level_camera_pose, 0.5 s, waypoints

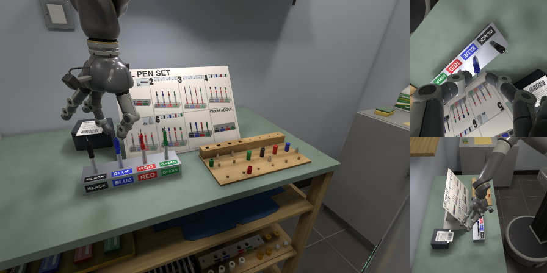R -225 228 475, -8 100 3, -92 -8 38, 23, tips 0 -24 176, 30 125 157, 0 22 178, -30 125 157. Camera 389, 1 46 89, 100 -3 0
R444557369492600503408492538023t500500500i500500500m500500500r500500500

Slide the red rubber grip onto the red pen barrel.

R462550370492600501402492519022t500499500m500499500r500501501
